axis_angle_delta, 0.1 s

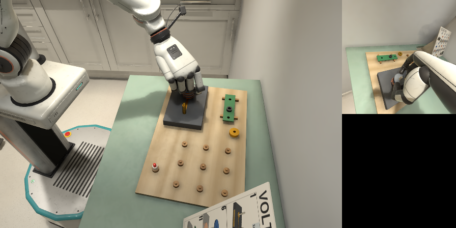R 656 143 76, 11 12 -99, 79 -62 1, 20, tips 24 38 155, 24 95 157, 9 63 96, -14 59 85, -31 57 77. Camera 829 -446 670, -25 59 -77, 94 33 -5

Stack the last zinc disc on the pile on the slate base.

position: -0.1 0.0 -0.2; rotation: -0.16 -0.88 -0.45 0.1; gripper: 2.1; thumb: 0.0 -0.1 0.0; index: 0.0 0.2 0.0; middle: 0.0 0.0 0.0; ring: 0.0 0.0 0.0; little: 0.0 0.0 0.0
